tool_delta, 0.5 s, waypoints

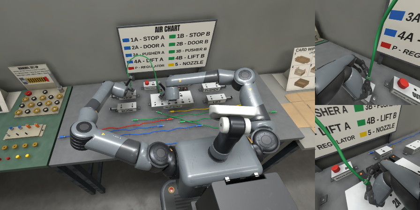R 1 802 749, -59 76 28, 61 20 76, 0, tips 13 35 106, 25 56 110, 6 46 63, -14 43 56. L -198 788 798, 49 75 44, 76 -11 -64, 1, tips 17 -33 108, 25 -56 110, 6 -46 63, -14 -43 57. Base. Camera 854, -2 77 64, 100 3 0

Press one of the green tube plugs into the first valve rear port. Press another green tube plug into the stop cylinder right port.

R500500500t505510495i499490494m500500499r500500500 L497499504500500500499t503488495i499512493m500500499r500500500 B500500500
